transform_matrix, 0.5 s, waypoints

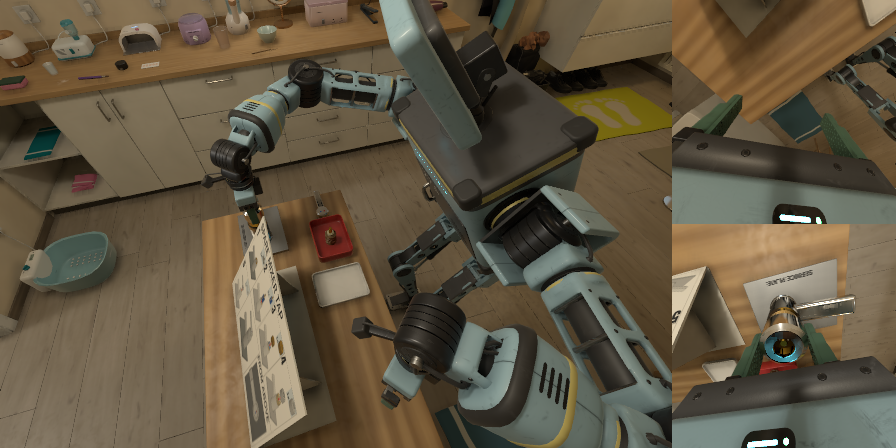R 606 -157 145, 0 -1 -100, 2 -100 1, 55. L 383 371 239, 0 0 -100, -78 -63 0, 110. Base. Camera 515 457 825, -15 -59 -80, -96 28 -3
right matrix: 1.000 0.021 -0.005 0.606 0.021 -1.000 -0.007 -0.157 -0.005 0.006 -1.000 0.145; gripper: 0.055
left matrix: 0.629 -0.777 -0.003 0.383 -0.777 -0.629 -0.001 0.371 -0.001 0.003 -1.000 0.239; gripper: 0.110
base: 0.000 0.000 0.000

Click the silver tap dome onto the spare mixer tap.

right matrix: 1.000 0.021 -0.004 0.606 0.021 -1.000 -0.006 -0.157 -0.004 0.006 -1.000 0.132; gripper: 0.044
